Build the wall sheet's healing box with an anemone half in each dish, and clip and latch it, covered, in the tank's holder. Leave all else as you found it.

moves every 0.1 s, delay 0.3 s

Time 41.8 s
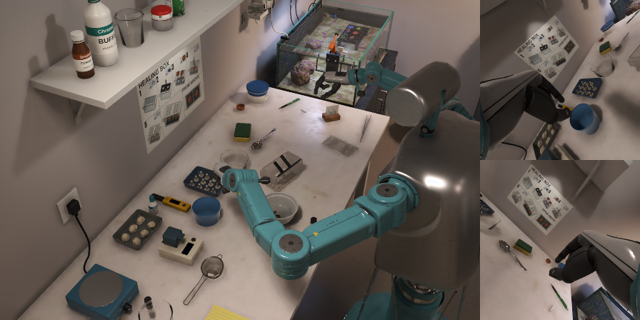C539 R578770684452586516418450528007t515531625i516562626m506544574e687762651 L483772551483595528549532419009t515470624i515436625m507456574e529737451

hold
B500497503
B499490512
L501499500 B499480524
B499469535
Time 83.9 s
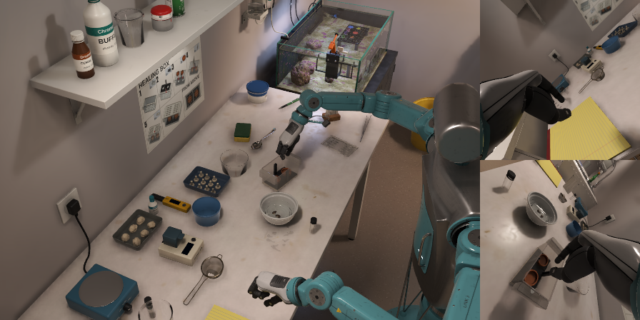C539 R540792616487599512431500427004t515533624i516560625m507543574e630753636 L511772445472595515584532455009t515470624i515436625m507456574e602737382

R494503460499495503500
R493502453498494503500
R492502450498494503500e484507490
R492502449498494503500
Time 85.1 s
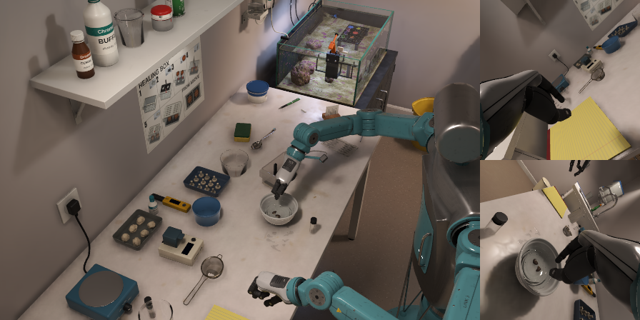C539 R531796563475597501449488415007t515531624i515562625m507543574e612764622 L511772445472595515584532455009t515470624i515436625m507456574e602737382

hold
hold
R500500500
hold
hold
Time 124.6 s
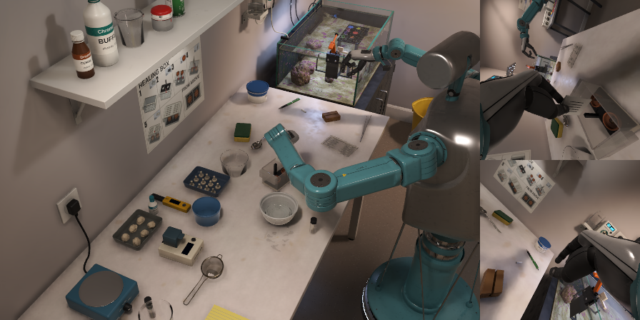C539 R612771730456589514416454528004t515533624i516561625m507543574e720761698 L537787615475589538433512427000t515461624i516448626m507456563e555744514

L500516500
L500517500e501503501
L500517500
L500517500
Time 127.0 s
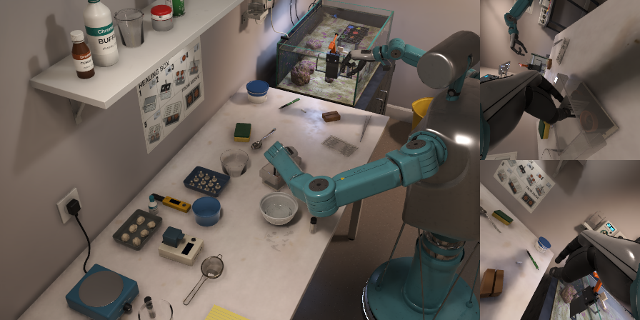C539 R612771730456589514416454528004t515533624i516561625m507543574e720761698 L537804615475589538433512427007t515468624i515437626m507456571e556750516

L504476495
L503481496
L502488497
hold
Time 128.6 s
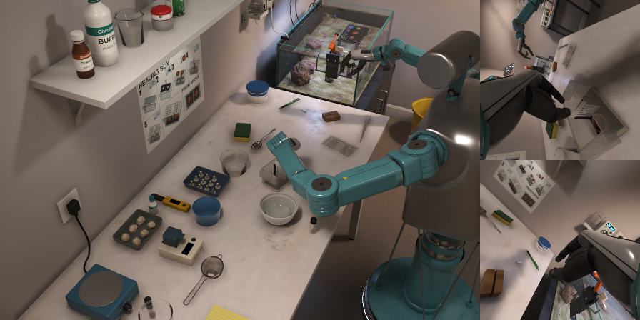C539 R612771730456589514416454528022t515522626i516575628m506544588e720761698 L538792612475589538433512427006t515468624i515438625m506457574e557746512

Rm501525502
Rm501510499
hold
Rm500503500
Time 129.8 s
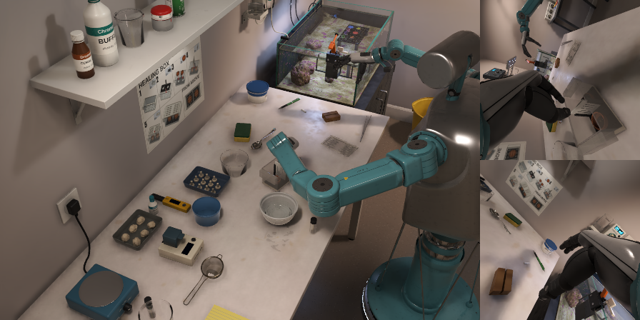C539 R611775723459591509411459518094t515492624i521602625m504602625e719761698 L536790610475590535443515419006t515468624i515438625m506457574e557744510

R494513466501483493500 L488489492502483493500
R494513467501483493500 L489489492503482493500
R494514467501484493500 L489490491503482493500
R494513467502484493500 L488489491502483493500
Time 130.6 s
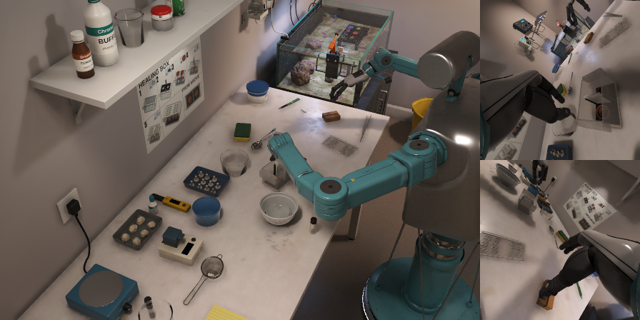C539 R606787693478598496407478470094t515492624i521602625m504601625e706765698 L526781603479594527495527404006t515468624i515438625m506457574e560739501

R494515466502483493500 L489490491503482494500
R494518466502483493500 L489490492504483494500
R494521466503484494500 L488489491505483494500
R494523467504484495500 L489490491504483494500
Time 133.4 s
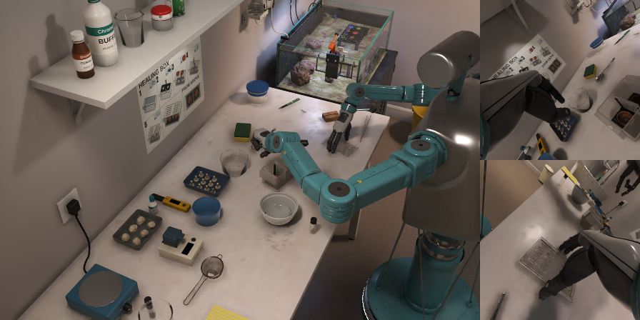C539 R599817664500600500433500425094t515492624i521602625m504601625e683776689 L515771596483594528549533420006t515468624i515438625m506457574e563735495

Rt500509500i500495500m500494501
Rt500499500i500499500m500495500
Rt500502500i500496500m500499500
hold
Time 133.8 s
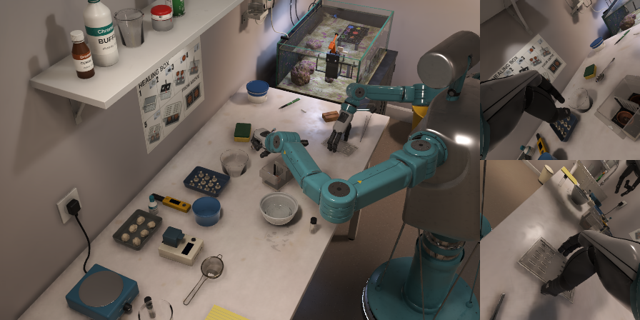C539 R599817664499600499433499425076t515501624i521591625m504592625e684776689 L516771595483594528549533420006t515468624i515438625m506457574e563735495

Rt500505500
Ri500496501m500498501
hold
R501502501
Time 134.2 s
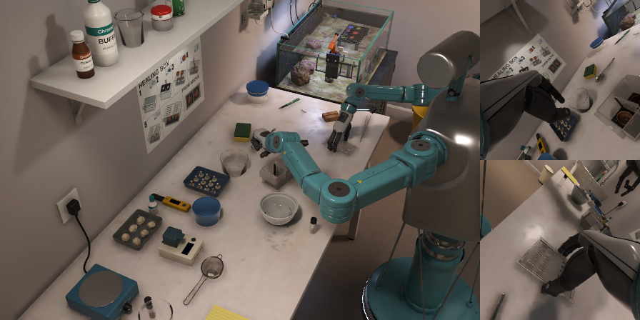C539 R599817664499600499433499425076t515500624i521590625m504591625e684776689 L516771596483594528549533420006t515468624i515438625m506457574e563735495

R501499501
R500494500
R500489500
R500484500
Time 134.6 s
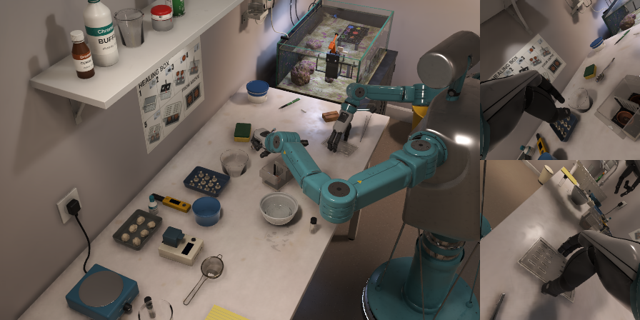C539 R599817664499600499433499425075t515500624i521590626m504591625e684776689 L515771596483594528549533420006t515468624i515438625m506457574e563735495

R500474500
R500465500
R500459500t501505501i500496500
R500459500
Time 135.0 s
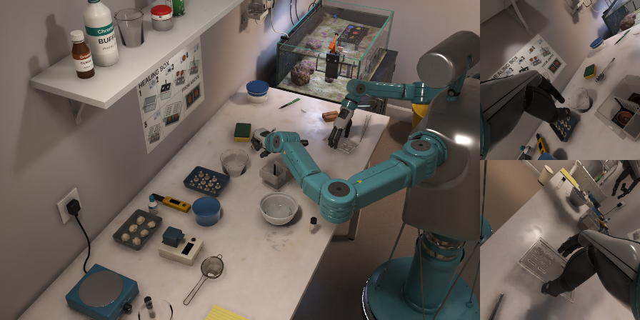C539 R599812664500600500433499425075t515500624i521589626m504590626e683775690 L515771596483594528549533420006t515468624i515438625m506457574e563735495

R500468500
R500479500
R500490500
hold
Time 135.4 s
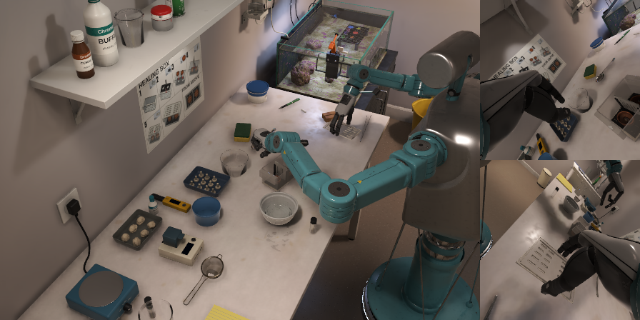C539 R599794664500600500433500425075t515500624i521589626m504590626e680767693 L515771596483594528549533420006t515468624i515438625m506457574e563735495

hold
hold
hold
B500502500
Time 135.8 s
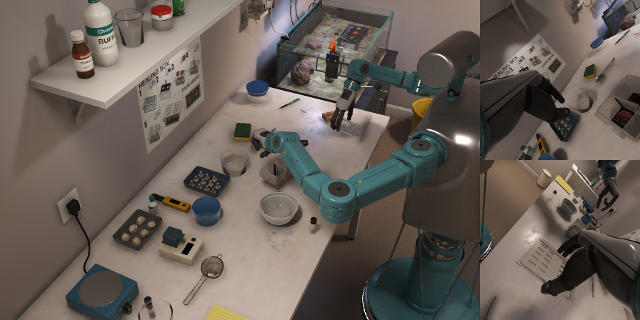C539 R599791664500600500433500425075t515500624i521589626m504590626e679766694 L515771596483594528550533420006t515468624i515438625m506457574e563735495

B500508500
B499517500
B499526500
B499535500
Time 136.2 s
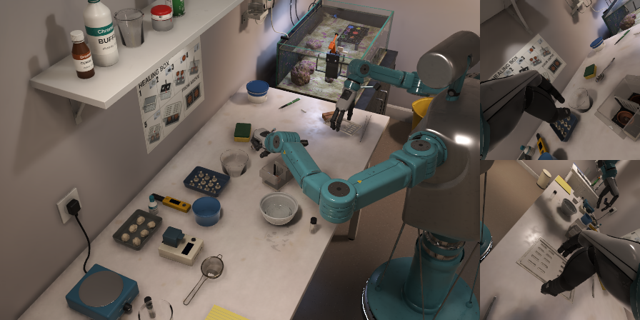C539 R599791663500600500433499425075t515500624i521589626m504590626e679766694 L515771595483594528549533420006t515468624i515438625m506457574e563735495

R499500500 B499543500
B499549500
B498555499
B498560499
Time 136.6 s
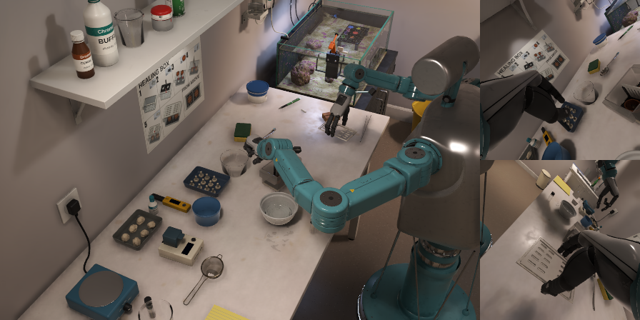C539 R591791653500600499433499425075t515500624i521589626m504590626e673766685 L507771585483594528549533420006t515468624i515438625m506457574e556735486

B498563500
B498565500
B498566500
B498567500
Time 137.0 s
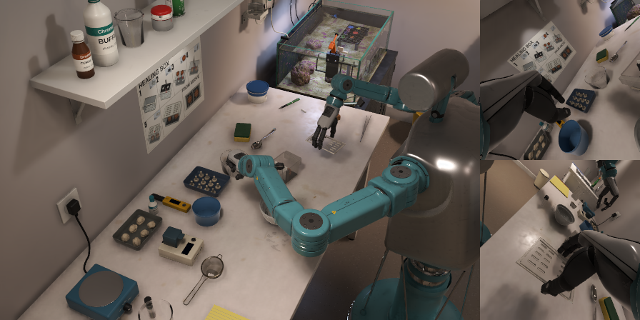C539 R574791629500600500433499425075t515500624i521589626m504590626e654766659 L490771561483594528549533420006t515468624i515438625m506457574e537735461

B498566500
B498563499
B498559499
B499554500
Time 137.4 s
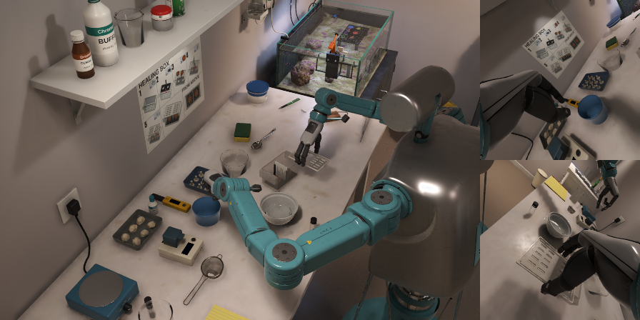C539 R558791608500600500433500425075t515500624i521589626m504590626e641766641 L474771540483594528549533420006t515468624i515438625m506457574e524735443

B499548500
B499542500
L501499501 B499534500
B499526500
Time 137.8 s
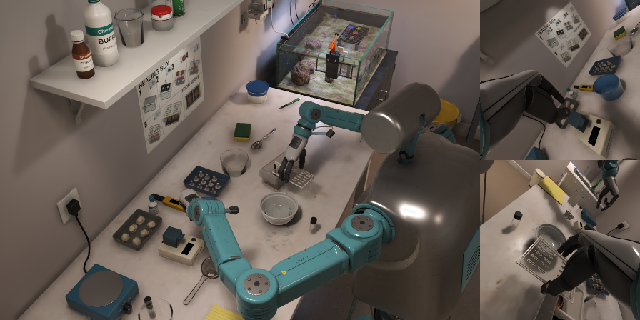C539 R541791585500600500433500426075t515500624i521589626m504590626e621766615 L457772517483594528549533420006t515468624i515438625m506457574e504735417

B499518500
B500509500
hold
hold
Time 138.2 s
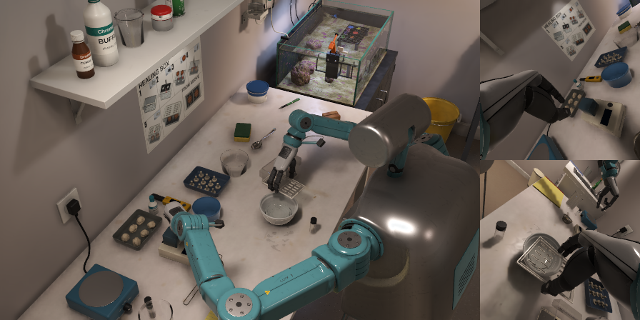C539 R534791575500600500433500426075t515500624i521589626m504590626e614766605 L450771507483594528549533420006t515468624i515438625m506457574e497735407

hold
hold
hold
hold
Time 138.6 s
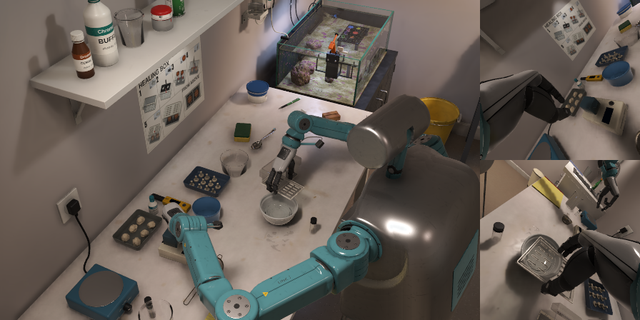C539 R534791575500600500433500426075t515500624i521589626m504590626e614766605 L450771507483594528549533420006t515468624i515438625m506457574e497735407

R500500505500505500500
R500500509500511500500
R501499513500515500500
R501499515500518500500
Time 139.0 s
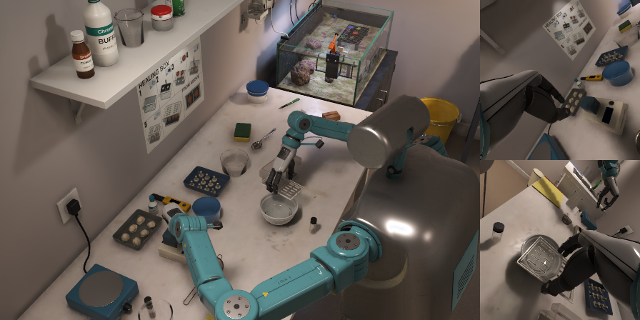C539 R533791576500600500431500427075t515500624i521589626m504590626e614766605 L449771507483594528549533420006t515468624i515438625m506457574e497735407

R500500517500519500500
R500500517500519500500
R500500517501519500500
R501500516501519500500
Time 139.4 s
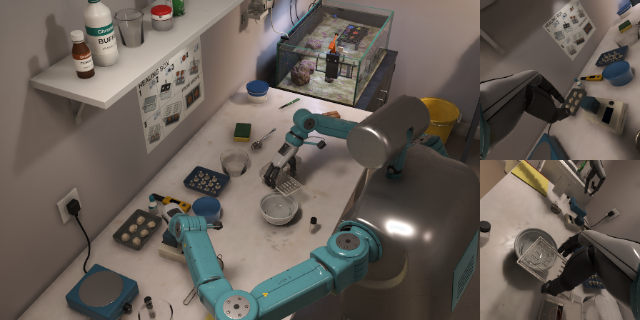C539 R534791581500600500417500444075t515500624i521589626m504590626e618766606 L449771507483594528549533420006t515468624i515438625m506457574e497735407

R501500516500519500500
R500500516500519501500
R500500516500519501500
R501499517500519500500
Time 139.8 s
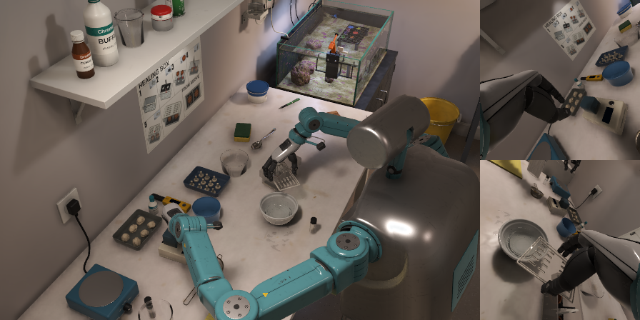C539 R534791589500600500404500473075t515500624i521589626m504590626e623766607 L449771507483594528549533420006t515468624i515438625m506457574e497735407

R501499517501519499500
R500500516501519500500
R500501516500519500500
R501501516500518500500
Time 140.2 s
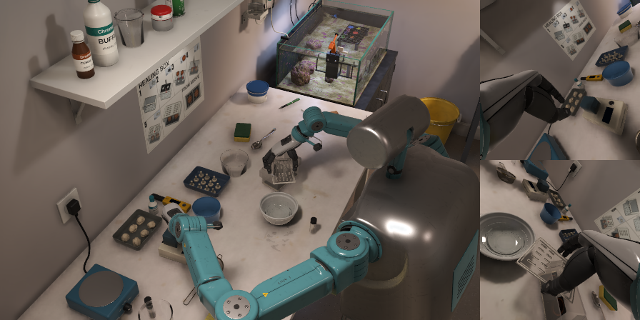C539 R534791596500600500400500498075t515500624i521589626m504590626e626767608 L449771507483594528549533420006t515468624i515438625m506457574e497735407

R501502516500518500500
R500503516501519500500
R500504517501519500500
R500505516500519500500
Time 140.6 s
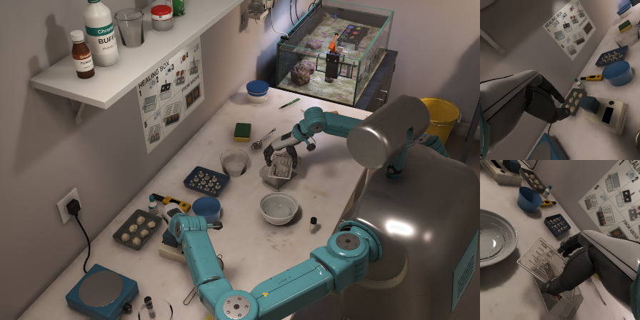C539 R535791604500600500404500529075t515500624i521589626m504590626e626767607 L449771507483594528549533420006t515468624i515438625m506457574e497735407

R501506516500519500500
R501506516501518500500
R500505512501514500500
R500503508500509500500
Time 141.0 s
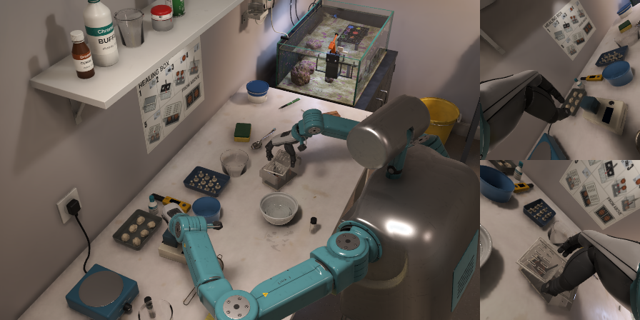C539 R535793611500600500417500556075t515500624i521589626m504590626e624769606 L449771507483594528549533420006t515468624i515438625m506457574e497735407

R500501504500505499500
hold
hold
hold
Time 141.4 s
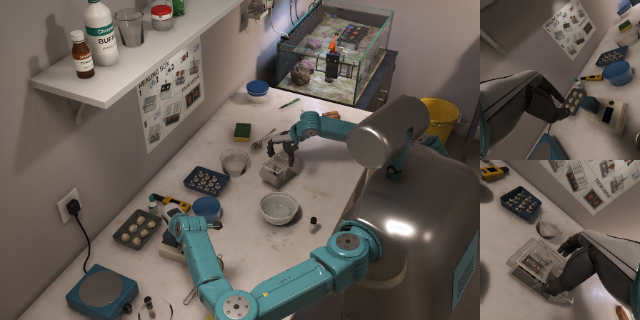C539 R535795615500600500426500568075t515500624i521589626m504590626e622770606 L449771507483594528549533420006t515468624i515438625m506457574e497735407

hold
hold
hold
hold
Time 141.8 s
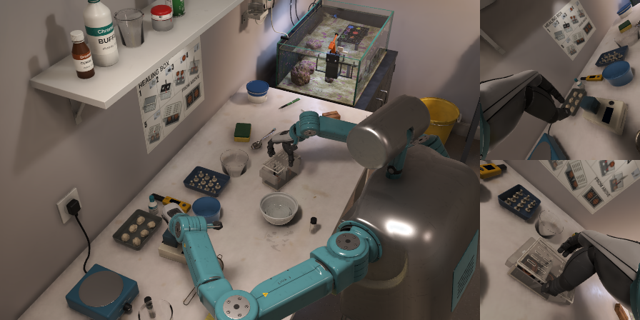C539 R535795615501600501427500568075t515500624i521589626m504590626e622769606 L449771507483594528549533420006t515468624i515438625m506457574e497735407

hold
R500503500499500501500
R500506501497500502500
R500509501498500502500
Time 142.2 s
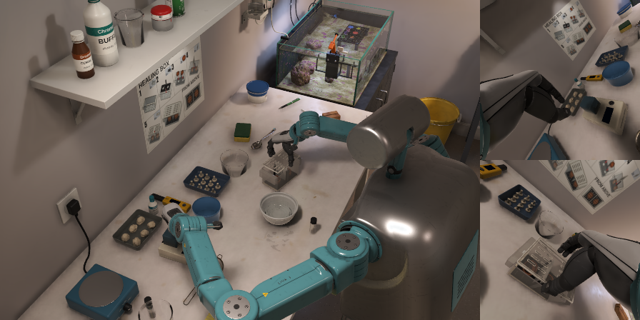C539 R535795615501600501427500568075t515500624i521589626m504590626e622769606 L449771507483594528549533420006t515468624i515438625m506457574e497735407

R500509500
R500507500
R500505500
R499503500
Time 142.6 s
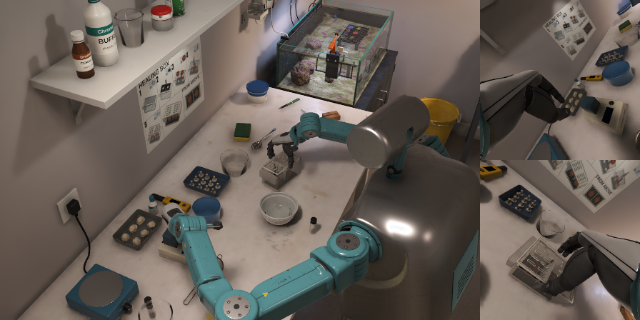C539 R535798615499600498426500568075t515500624i521589626m504590626e624771605 L449771507483594528549533420006t515468624i515438625m506457574e497735407

R498502500
R499501501
R501501502
R502501501
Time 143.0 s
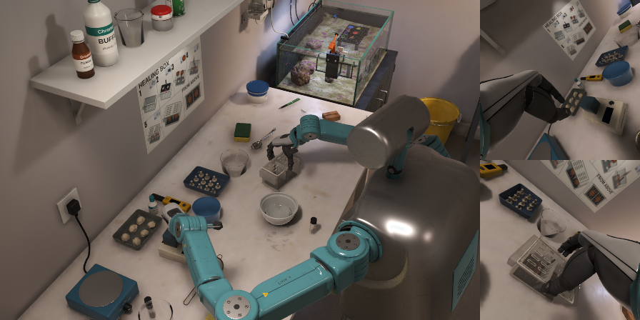C539 R535799615498600499427500568075t515500624i521589626m504590626e624772605 L449771507483594528549533420006t515468624i515438625m506457574e497735407

R503502499
R501501498
R499501497
R498502499
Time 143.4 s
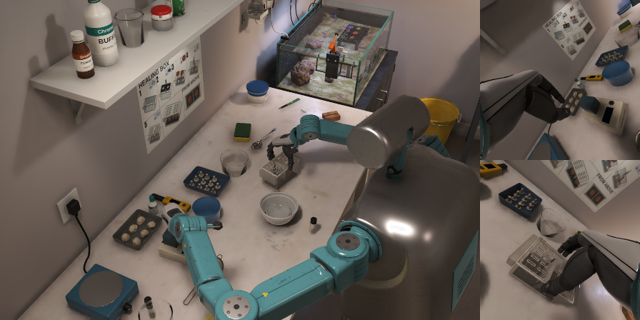C539 R535799615498600498426500568075t516500624i521589626m504590626e624772605 L449771507483594528549533420006t515468624i515438625m506457574e497735407

R499502501
hold
hold
Rt500503500i500498500
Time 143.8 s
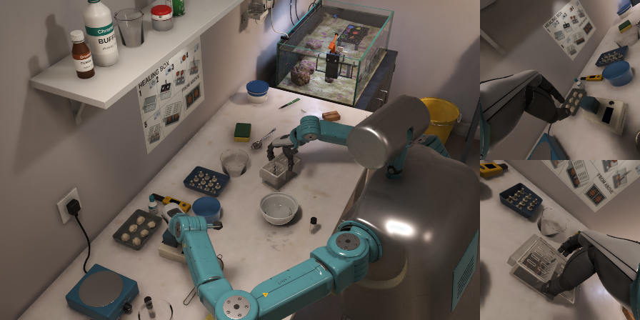C539 R535800614498600499427500568075t515500624i521589626m504590626e624772605 L449771507483594528549533420006t515468624i515438625m506457574e497735407

Rt500501500i500500501m500501500
Rt500499500i500501500
Rt500498500i500502500m500502500
Rt500498500i500502499m500503500
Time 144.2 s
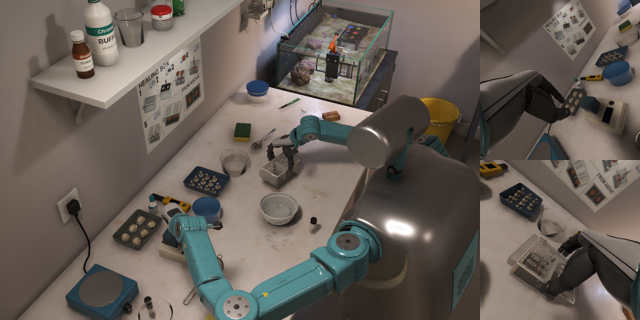C539 R535800615498600498426500568075t515499624i521589625m504590626e624772605 L449771507483594528549533420006t515468624i515438625m506457574e497735407

Rt500497500i500503500m500504500
Rt500494500i500508501m500509500
Rt500496500
Ri500506499
